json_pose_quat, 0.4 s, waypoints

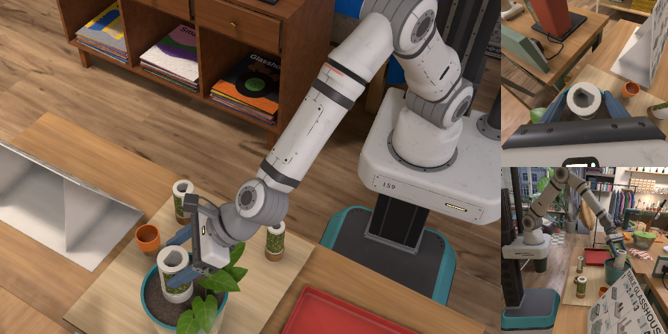R 630 -349 217, 35 -61 -71, -87 -50 1, 73. Camera 1109 5 1135, -61 -26 -75, -40 91 1
{"arm": {"position": [0.630, -0.349, 0.217], "rotation": [0.194, 0.800, -0.461, 0.330], "gripper": 0.073}}

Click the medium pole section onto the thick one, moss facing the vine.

{"arm": {"position": [0.590, -0.328, 0.267], "rotation": [0.213, 0.772, -0.500, 0.331], "gripper": 0.079}}
